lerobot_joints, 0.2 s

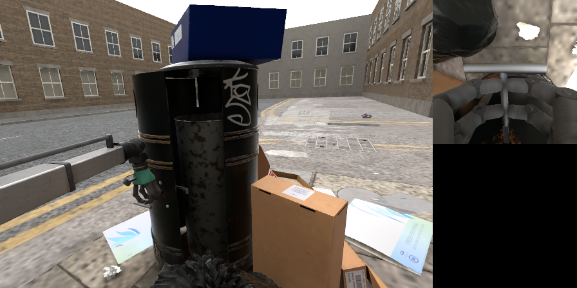R joints -12 188 191 -9 -92 -78, 892 136 508, 0 -15 -99, 0 99 -15, 3, tips 18 -10 130, 18 9 130, -18 10 129, -18 -10 130. Torso joints 422. Camera 309 -518 951, 85 46 -24, 47 -88 -4
{"j1.pos": -11.7, "j2.pos": 187.6, "j3.pos": 191.3, "j4.pos": -8.7, "j5.pos": -91.6, "j6.pos": -78.4, "grip.pos": 2, "thumb_x.pos": 18.4, "thumb_y.pos": -10.1, "thumb_z.pos": 129.8, "index_x.pos": 18.4, "index_y.pos": 8.7, "index_z.pos": 129.6, "middle_x.pos": -18.4, "middle_y.pos": 9.5, "middle_z.pos": 128.9, "ring_x.pos": -18.4, "ring_y.pos": -9.5, "ring_z.pos": 130.2, "t1.pos": 421.6}

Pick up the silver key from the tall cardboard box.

{"j1.pos": -11.8, "j2.pos": 188.2, "j3.pos": 191.8, "j4.pos": -9.2, "j5.pos": -91.7, "j6.pos": -78.3, "grip.pos": 0, "thumb_x.pos": 18.4, "thumb_y.pos": -6.0, "thumb_z.pos": 127.8, "index_x.pos": 18.4, "index_y.pos": -2.2, "index_z.pos": 121.7, "middle_x.pos": -18.4, "middle_y.pos": -2.3, "middle_z.pos": 120.6, "ring_x.pos": -18.4, "ring_y.pos": -0.3, "ring_z.pos": 125.9, "t1.pos": 421.6}
